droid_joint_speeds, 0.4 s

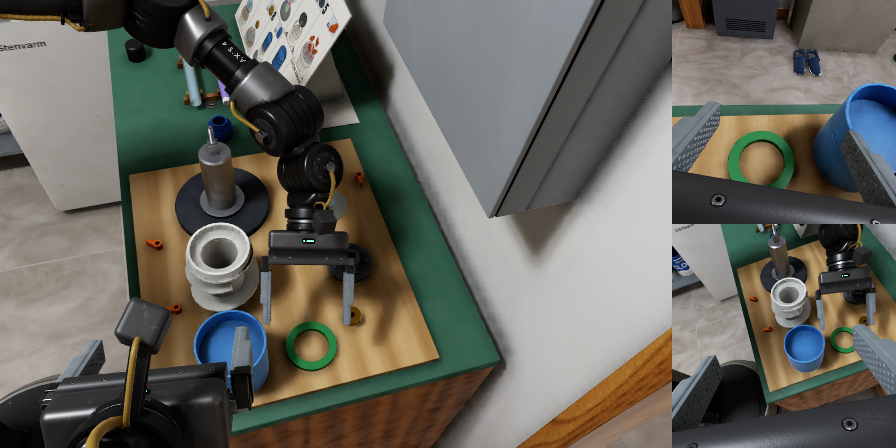R joints 83 50 -57 123 -65 22 -97, 453 -133 390, 2 76 -65, 100 0 3, 110. L joints 76 22 -105 70 -25 34 -127, 589 22 115, -9 -82 -57, -99 11 0, 102. Torso joints 819. Camera 541 -329 837, 12 57 -81, 99 -12 6

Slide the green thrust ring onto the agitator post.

[0.00, 0.00, 0.00, 0.00, 0.00, 0.00, 0.00, 0.00, -0.21, -0.15, -0.09, -0.39, 0.13, 0.14, -0.16, 0.07, 0.000]
